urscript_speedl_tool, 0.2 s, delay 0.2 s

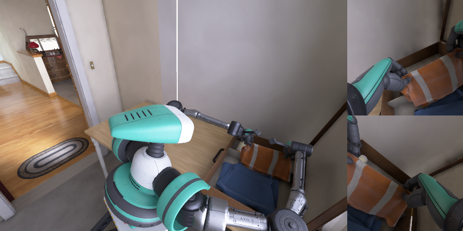R 584 634 646, 11 98 18, 55 -21 81, 0, tips 14 46 121, 24 58 125, 4 61 125, -13 55 121, -27 56 109. L 438 635 751, 35 94 -3, -58 19 -79, 0, tips 20 -43 123, 21 -58 127, 4 -51 123, -12 -49 122, -27 -50 109. Base. Camera 785, -1 50 86, 100 1 0

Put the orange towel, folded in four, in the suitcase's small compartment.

speedl(in_tool([-0.002, 0.065, 0.057, -0.08, -0.01, -0.01]), a=5) # right
rq_move(255) # right
set_thumb([0.000, 0.000, 0.000]) # right
set_index([0.000, 0.000, 0.000]) # right
set_middle([0.000, 0.000, 0.000]) # right
set_ring([0.000, 0.000, 0.000]) # right
set_little([0.000, 0.000, 0.000]) # right
speedl(in_tool([-0.013, -0.066, 0.052, 0.08, 0.01, -0.02]), a=5) # left
rq_move(255) # left
set_thumb([0.000, 0.000, 0.000]) # left
set_index([0.000, 0.000, 0.000]) # left
set_middle([0.000, 0.000, 0.000]) # left
set_ring([0.000, 0.000, 0.000]) # left
set_little([0.000, 0.000, 0.000]) # left
set_base([0.000, 0.000, 0.00])
